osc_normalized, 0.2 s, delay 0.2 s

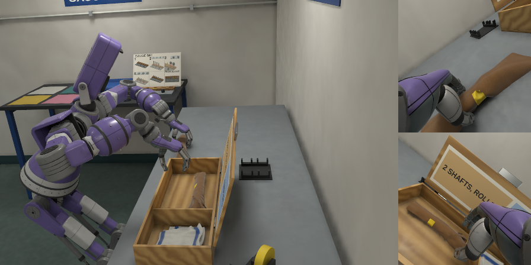R 510 -269 1033, 5 0 -100, 100 8 5, 52, tips 15 13 124, 21 80 125, 4 80 126, -12 80 122. L 448 286 876, 0 -6 -100, -100 6 0, 36, tips 15 -19 125, 21 -72 126, 4 -69 125, -12 -69 121. Base. Camera 745 -1437 1628, -11 92 -37, 99 9 -6

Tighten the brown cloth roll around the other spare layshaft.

[0.000, 0.000, 0.000, 0.000, 0.000, 0.000, -0.08, 0.000, 0.000, 0.000, 0.000, 0.000, 0.000, 0.000, 0.000, 0.000, 0.000, 0.000, 0.000, 0.000, 0.000, 0.000, 0.000, 0.000, 0.000, 0.64, 0.000, -0.021, -0.005, 0.000, 0.015, 0.000, 0.000, 0.013, 0.001, 0.000, 0.019, 0.000, 0.000, 0.000, 0.000]
